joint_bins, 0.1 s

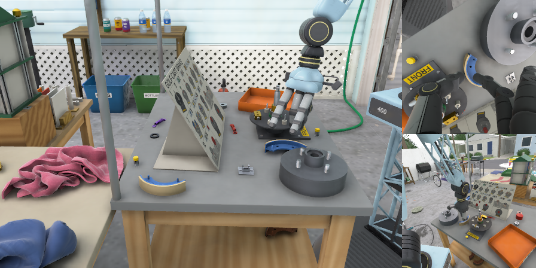R joints 52 10 33 141 9 23 -59, 468 -107 90, 17 10 -98, 84 51 20, 18, tips 0 -22 176, 30 119 162, 0 19 178, -30 124 157. Torso joints 450. Base. Camera 1135 708 555, -35 -83 -44, -92 39 -1

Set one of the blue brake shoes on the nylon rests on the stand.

126 130 126 128 126 125 130 30 128 128 128 128 128 128 128 128 128 128 128 128 128 128 128 128
